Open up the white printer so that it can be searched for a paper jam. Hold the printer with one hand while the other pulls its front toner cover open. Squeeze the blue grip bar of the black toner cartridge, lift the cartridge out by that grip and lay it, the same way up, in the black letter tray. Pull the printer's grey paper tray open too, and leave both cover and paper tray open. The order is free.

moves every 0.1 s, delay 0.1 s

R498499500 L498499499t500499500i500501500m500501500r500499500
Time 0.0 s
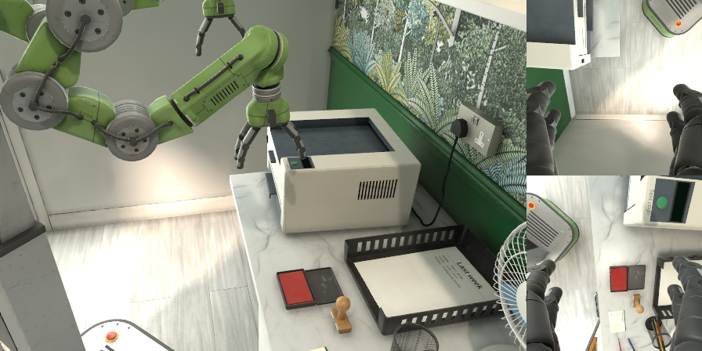C531 R501619472505599509598493520126t518426647i518574647m482574647r482426647e432589441 L465586577506600495401506485126t518574647i518426647m482426647r482574647e400543536

R500500501500495498500t500505500i500495500m500495500r500505500 L498501497501503499500t500494500i500506500m500506500r500494500
R503501504501488494500 L499505493502509499500t500488500i500512500m500512500r500488500
R508502508502479490500e498513500 L500511487505515498500t500489500i500512500m500512500r500488500e500504496
R511503512502472486500t500503500i500496500m500496500r500504500 L501516481507521497500t500491500i500511500m500511500r500489500
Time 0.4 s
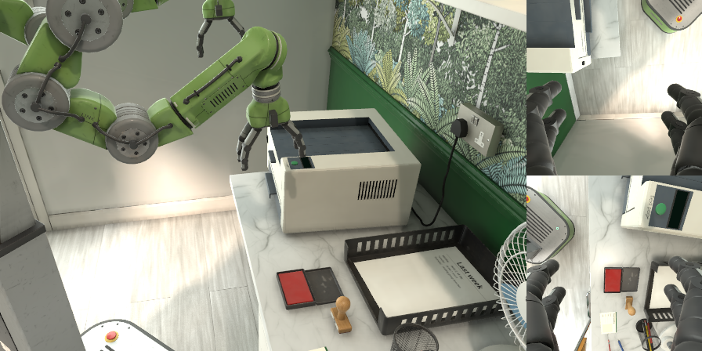C531 R503619474511599511593486535121t518431647i518569647m482569647r482431647e431592441 L466589574507600497400507496110t518563647i518437647m482437647r482563647e399545533

R513504514500468483500t500503500i500496500m500496500r500504500 L502521477510523497500t500494500i500511500m500511500r500489500
R514504514499467482500t500503500m500496500r500504500 L502523475511524497500t500495500i500511500m500511500r500489500
R515504514498467482500i500501500m500501500r500499500 L503524475512523498500t500495500i500511500m500511500r500489500
R515503514497467482500t500504501i500492501m500492501r500508501 L503524476513522498500t500493500i500511500m500511500r500489500
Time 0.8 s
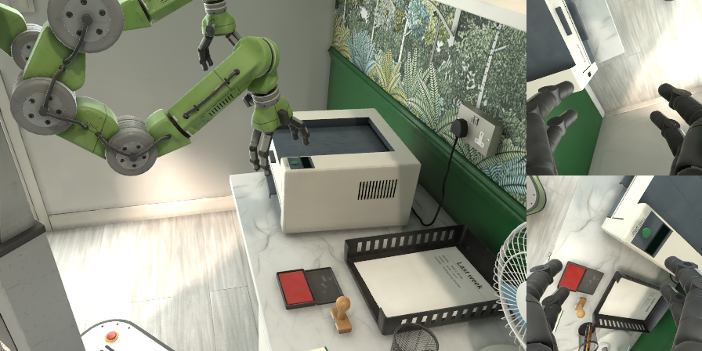C531 R509621479525595518567470568114t518434647i518565647m482564647r482436647e430597441 L467596566512599507404509526092t518556647i518448647m482448647r482552647e396553525

R515502515494467482500t500501500i500499500m500499500r500501500 L503524478514522498500t500492500i500511500m500511500r500489500
R514501514493468482500t500503501i500494501m500494501r500506501e495503498 L502523480515521497500t500491500i500512500m500512500r500488500e485537477
R514500513491468482500t500509501i500487501m500487501r500513501e496499498 L502522482515521497500t500491500i500512500m500512500r500488500e484537478
R513499512490468482500t500499499i500503499m500503499r500497499 L502521483516520497500t500491500i500512500m500512500r500488500
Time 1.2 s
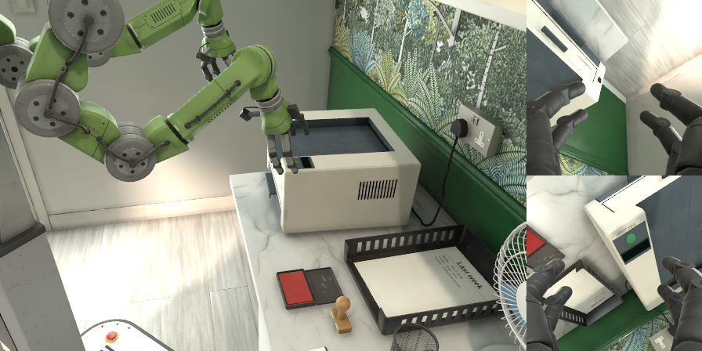C531 R516622485538589525520466592107t518437648i518561648m482560648r482440648e429600441 L470606558519595523417503556069t518547647i518462647m482462647r482538647e390567515

R513497512488468482500 L502519484517519497500t500492500i500506500m500506500r500494500
R512497511487469483500i500509498 L501519485518518497500t500490500i500506500m500506500r500494500
R512497510485469484500 L501518486519518496500t500488500i500504500m500504500r500496500
R511496509485470484500 L501517487520517496500t500499499i500503499m500503499r500496499
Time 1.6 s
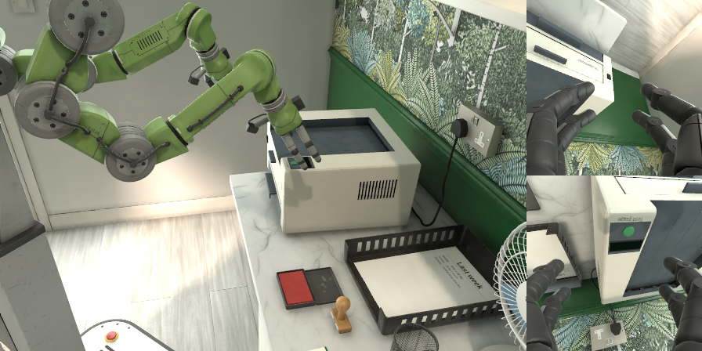C531 R522621491547583530465487593111t518436646i518563647m482564647r482436647e430600441 L472615552533585540438488577046t518533647i518472647m482472647r482528647e380582504

R511495509484470484500 L501517488520516496500t500493498i500514497m500514497r500486497
R510493508483470485500 L501516489521516496500t500496500i500501500m500501500r500499500
R510492508481470485500 L501516489521515496500t500494500i500506499m500506499r500495499
R509492507481471485500 L501516490522515496500t500488497i500511496m500511496r500489496
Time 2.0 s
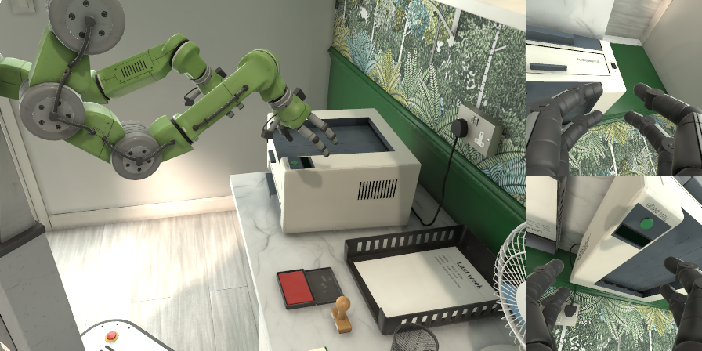C531 R527619494551580531430518569112t518436646i518564646m482564647r482436647e432600443 L473621548547570554455466583034t518527646i518478646m482478646r482522646e369592498

R509491506480472486500 L501516490522514496500t500499501i500496501m500496501r500504501
R508490506480472486500 L500516490522514496500t500502501
R508490505479472487500 L500515491522513496500
R508490505478472487500 L500516491523513496500
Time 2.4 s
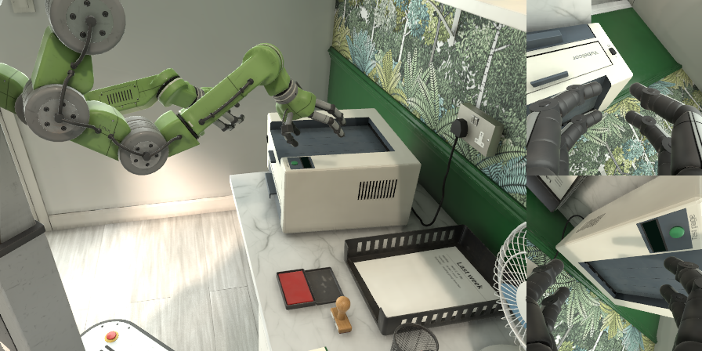C531 R531616497555578530417548527112t518436646i518564646m482564647r482436647e435598445 L474627544561549562469443576035t518526647i518475647m482475647r482525647e359600495

R508489505478472487500 L501515491523513496500
R507489504478473487500 L501516491523513497500
R507489504477473487500 L502516492523513498500
R507488504476474487500 L502516492523514499500
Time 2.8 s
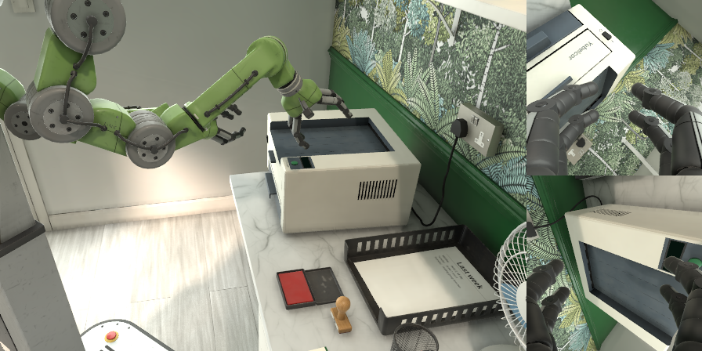C531 R535612499558577527426563477112t518436646i518564646m482564647r482436647e438595447 L476633540574527562480421558037t518526647i518474647m482474647r482526647e353607494

R507488504475474488500 L502516492522515500500
R506488504475475488500 L502517492522515501500
R506489504474475488500 L503516492520516503500
R507490503474476488500 L503515492518517506500
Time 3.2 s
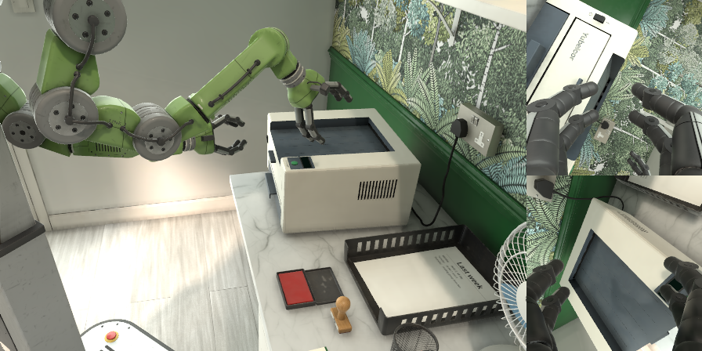C531 R539607501562575522454557433112t518436646i518564646m482564647r482436647e441592449 L478640537586512550492407535037t518526647i518474647m482474647r482526647e351612494

R507491503473476488500 L504514493516519509500
R507492503473477489500 L505512495513520511500
R507495503472478489500 L507510497509520512500
R507497503471479488500 L509510498507520514500e513484509
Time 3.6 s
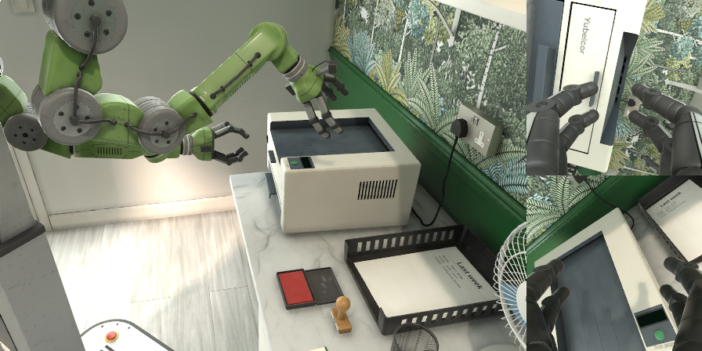C531 R542604502568572514489530405112t518436646i518564646m482564647r482436647e442590452 L481646534594518528514402516037t518526647i518474647m482474647r482526647e351612495

R506501503474482490500 L510508500506517513500
R505504502480486493500 L509507501506513511500
R503505500488491496500 L507505501504508507500
R500501499495496498500
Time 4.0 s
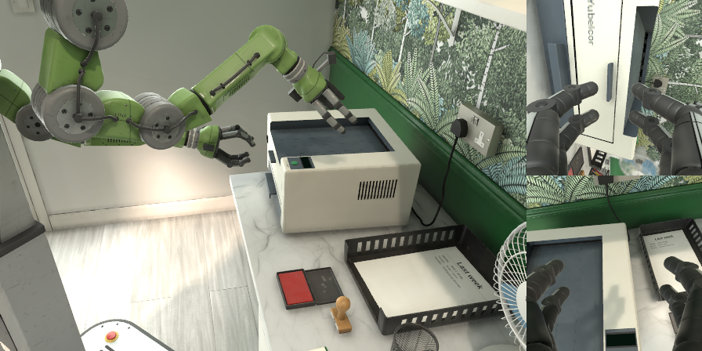C531 R545606503573568509511501401112t518436646i518564646m482564647r482436647e442589453 L485650534594531512530405504037t518526647i518474647m482474647r482526647e357608499

R498499499499499499500
hold
hold
hold
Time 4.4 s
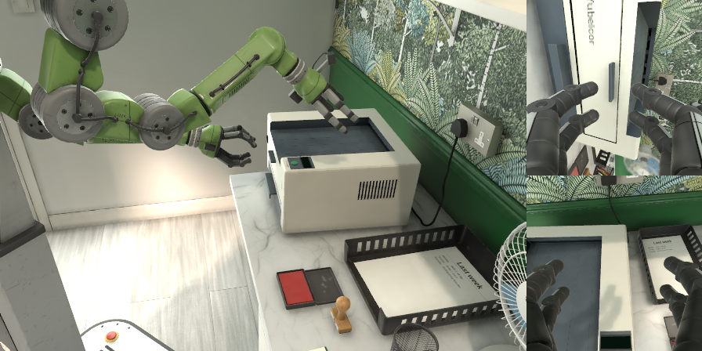C531 R545606503574567509512500401112t518436646i518564646m482564647r482436647e441589452 L485649534594531512531405504037t518526647i518474647m482474647r482526647e357607499

hold
R498499500 L499499499
hold
R498498499 L498498499
hold
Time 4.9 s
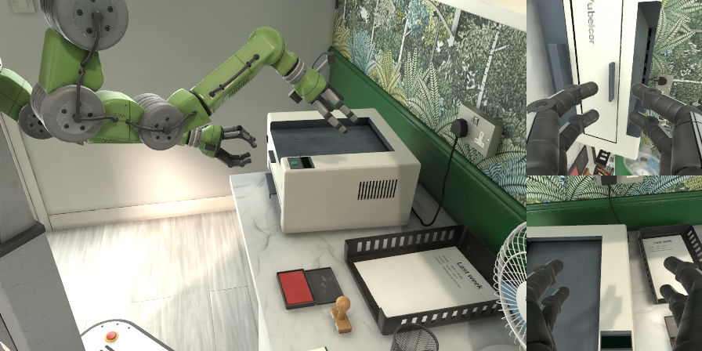C531 R545606503574567509512500401112t518436646i518564646m482564647r482436647e441589452 L485649533594531512531405504037t518526647i518474647m482474647r482526647e357607499

hold
L499500500
R499503500e501506501 L499504500e501503500
R498511500e501513501 L499511500e502509501
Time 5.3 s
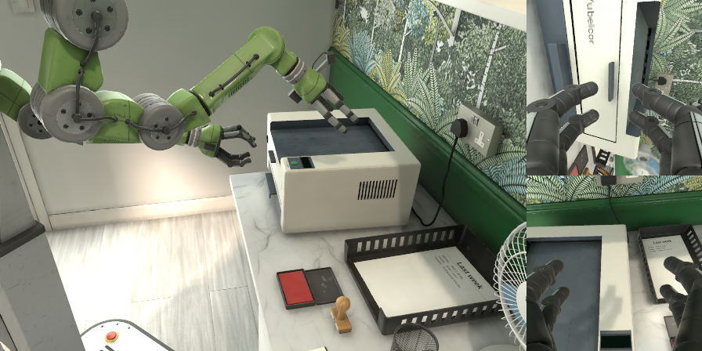C531 R545606503574567509512500401112t518436646i518564646m482564647r482436647e441590453 L485649534594531512531405504037t518526647i518474647m482474647r482526647e357607499

R498519500e499518500 L499519500e502516501
R499522499e499520499 L499521500e502520501
R499522499e500521500 L499522500e501521500
R498520499e500521500 L499520499e501521500
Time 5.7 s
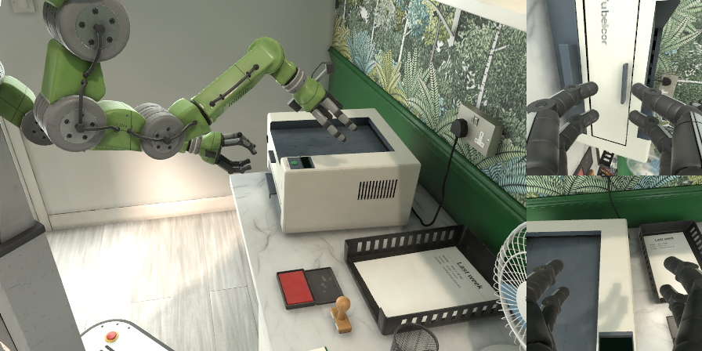C531 R545614502574567509512500401112t518436646i518564646m482564647r482436647e441598452 L485657534594531511531405504037t518526647i518474647m482474647r482526647e358615499

R498519500e500521500 L499520499e500521500
R499518500e501520501 L499519500e500521500
R499519500e501521501 L499519500e500521500
R499520500e500521500 L499520500e500521500
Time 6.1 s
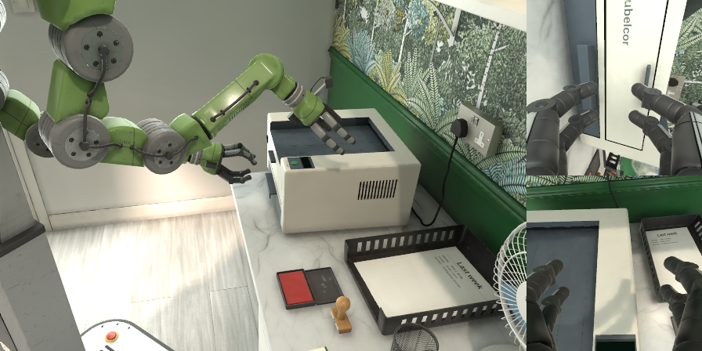C531 R545622503574567509512500401112t518436646i518564646m482564647r482436647e441606452 L485666534594531512531405504037t518526647i518474647m482474647r482526647e358624499

R498520500e500521500 L499520499e500521500
R498520499e500521500 L499521500e500521500
R499519499e500521500 L499519500e500520500
R499514500e501519501 L498515500e500518500
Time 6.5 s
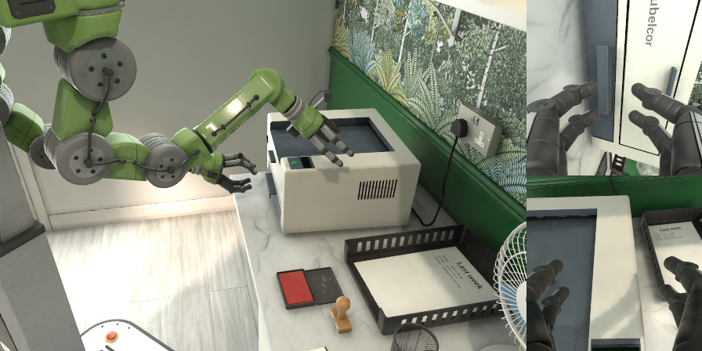C531 R545631502574567509512500401112t518436646i518564646m482564647r482436647e441615452 L485675534594531512531405504037t518526647i518474647m482474647r482526647e358632499

R499507500e502512502 Le499512499
L499501500
hold
hold
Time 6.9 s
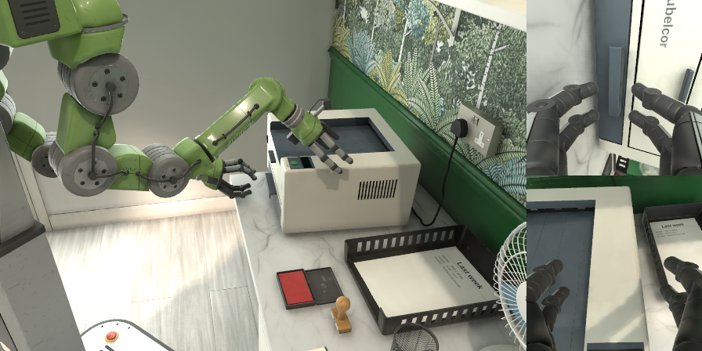C531 R545634503574567509512500401112t518436646i518564646m482564647r482436647e441618453 L485678534594531512531405504037t518526647i518474647m482474647r482526647e357635499

hold
R502503500t500505500i500498500m500498500r500502500 L504501500
R506507500t500510500i500492500m500493500r500507500 L509502501500501499500
R509511500t500514500i500487500m500488500r500512500 L514504502
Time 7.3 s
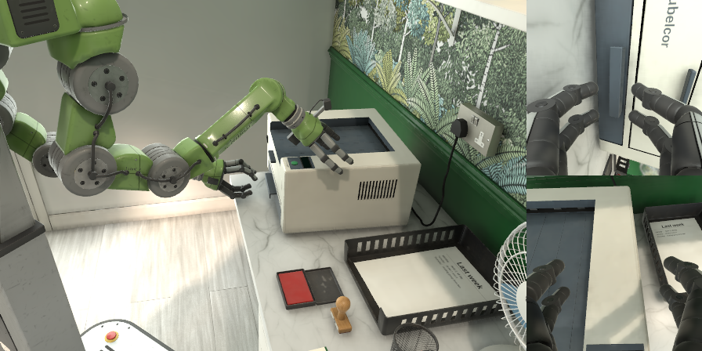C531 R546635503574567509512500401105t518441646i518561646m482562647r482438647e442618453 L487678534594531511531405504037t518526647i518474647m482474647r482526647e359636500

R509514500t500509500i500487500m500488500r500512500 L516505502
R507514500t500505500i500487500m500488500r500512500 L516505501
R505512500t500503500i500487500m500488500r500512500 L514505501
R502508500t500504500i500487500m500488500r500512500 L512504501
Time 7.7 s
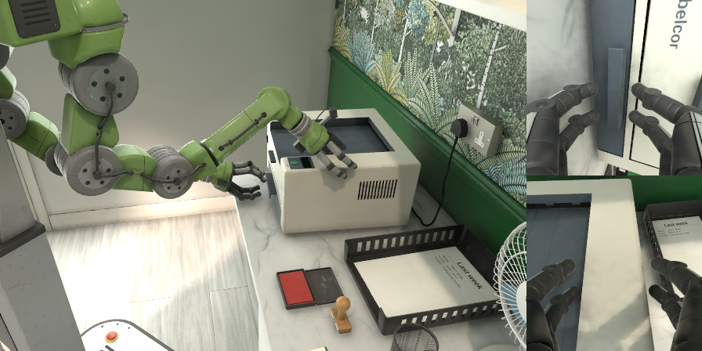C531 R550641503574567509512500401079t518450646i518545646m482547647r482453647e444620453 L494681535595530511530405504037t518526647i518474647m482474647r482526647e366636502

R500506500t500506500i500489500m500488500r500512500 L510503501
R499504500500501500500t500508500i500495500m500501500 L509503501
Rt500509500i500496500m500501500r500501500 L508502501
Rt500510500 L507502501
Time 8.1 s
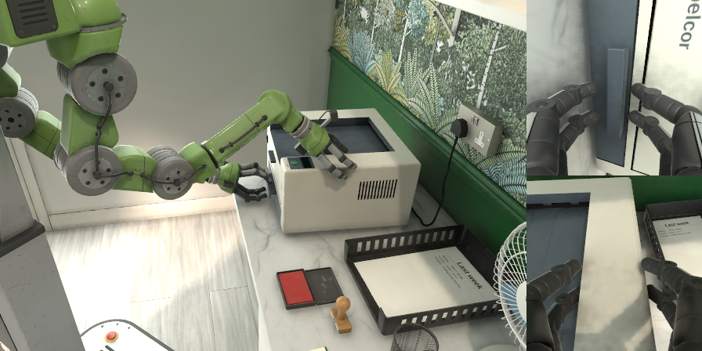C531 R550642503574566509511500401063t518459646i518538646m482545647r482457647e444620454 L498682535595530511530405504037t518526647i518474647m482474647r482526647e371636504

Rt500501500i500493500m500492500r500506500 L505502501
Rt500505499i500484497m500482498r500516498 L502501500
Rt500511498i500475495m500473496r500526496
Rt500513498i500473494m500472495r500528495
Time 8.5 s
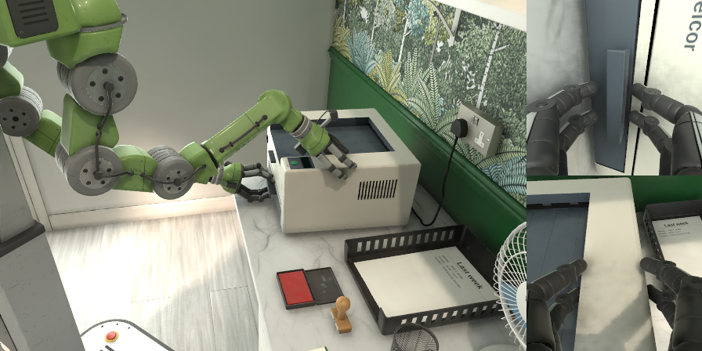C531 R550642503574566508511500401054t518465646i518536646m482542647r482457646e444620454 L499682535595530511530405504036t518525646i518474647m482474647r482526647e372635504

R498504501
Lt500498501i500503500m500503500r500497500
Lt500496501i500506500m500506500r500494500
Lt500495500
Rm500474495 L501501500t500494500i500506500m500506500r500494500
Lt500494500i500506500m500506500r500494500
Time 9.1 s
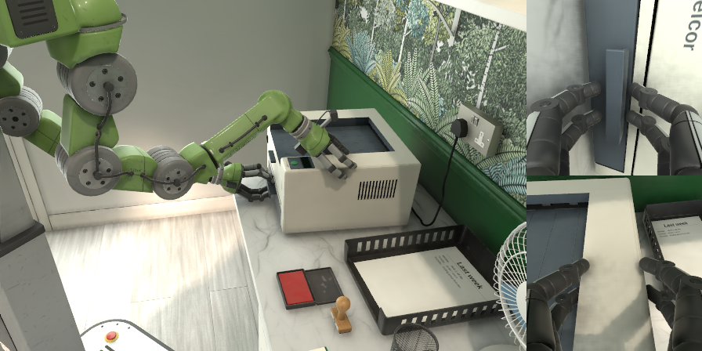C531 R550642503574566508511500401054t518465646i518536646m482542647r482457646e444620454 L499682535595530511530405504028t519522647i518478647m482478647r482522647e372635504

Lt500495500i500506500m500506500r500499500
Lt500501500i500506500m500506500
Li500506499m500503499
Lt500489496i500512495m500512495r500485495
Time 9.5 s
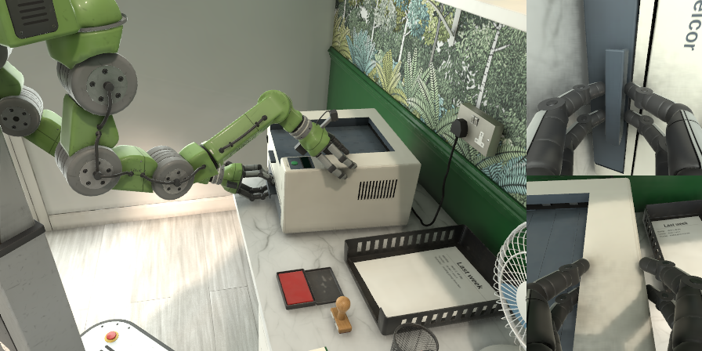C531 R550642503575566508511500401054t518465646i518536646m482542647r482457646e444620454 L500682535595530511530405504019t519519647i518485647m482485647r482521647e373635504

Lt500479491i500522489m500522489r500471487
Lt500472487i500531482m500531483r500461480
Lm500531482
L500501500t500475488m500532482r500463481
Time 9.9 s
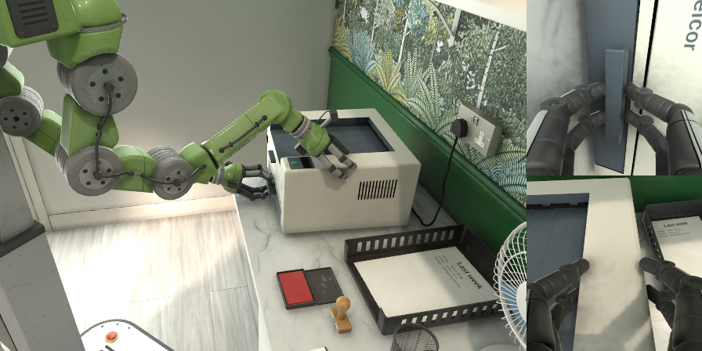C531 R550642503574566508511500401054t518465646i518536646m482542647r482457646e444620454 L500682535595530511530405504015t519516646i518486647m482485646r482519647e373636504

Li500532481r500464481
L501502500
hold
L500502500
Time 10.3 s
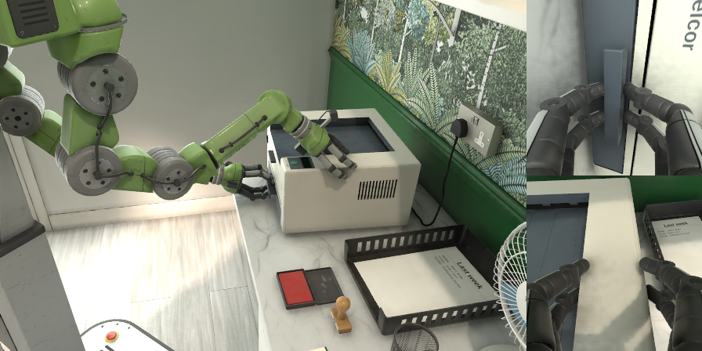C531 R550642503575566508511500401054t518465646i518536646m482542647r482457646e444620454 L500682535595529511529404504015t519516646i518485647m482485647r482518647e373636504

L498502500
L494502500
L486502499
L479502498t500477489i500533481m500534481
